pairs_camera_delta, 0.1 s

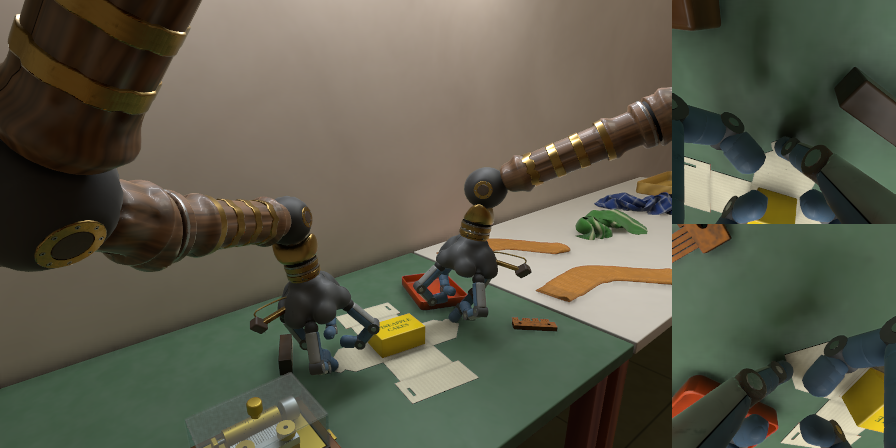R 255 197 904, -15 95 27, -98 -10 -19, 15, tips 0 0 179, 35 0 132, 0 34 132, -34 0 132. L -6 255 769, 27 92 28, -96 22 18, 15, tips 0 0 178, 34 0 132, 0 -35 133, -34 0 132. Base. Camera 496, -5 -95 -31

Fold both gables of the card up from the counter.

R: position x=-3 y=+0 z=-1 rotation rx=+0.0 ry=-0.1 rz=+0.0 grip=+2 thumb thumb_x=+0 thumb_y=-2 thumb_z=+1 index index_x=+0 index_y=+0 index_z=+0 middle middle_x=+0 middle_y=+0 middle_z=+1 ring ring_x=+0 ring_y=+0 ring_z=+0 | L: position x=+3 y=+0 z=+1 rotation rx=+0.0 ry=+0.1 rz=+0.0 grip=+1 thumb thumb_x=+0 thumb_y=+2 thumb_z=+1 index index_x=+0 index_y=+0 index_z=+0 middle middle_x=+0 middle_y=+0 middle_z=+0 ring ring_x=+0 ring_y=+0 ring_z=+0 | base forward=+0 left=+0 turn_left=+0.0
